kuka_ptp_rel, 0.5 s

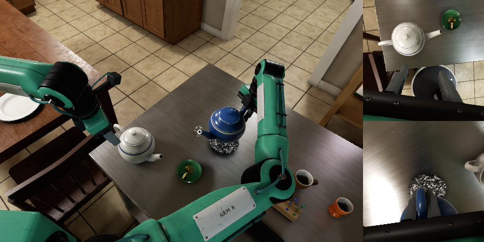R joints 70 58 -56 56 84 -106 51, 626 -596 98, -15 22 -97, -82 -57 0, 12. L joints 102 0 -79 104 -87 88 49, 414 -175 270, 14 -21 -97, -83 -56 0, 58. Torso joints 626. Camera 44 -376 811, 61 1 -79, 5 -100 2

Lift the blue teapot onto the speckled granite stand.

R: PTP_REL {A1 -3.08, A2 -0.93, A3 -0.30, A4 -2.24, A5 -0.31, A6 3.71, A7 -2.05}
R: GRIP(0.0)
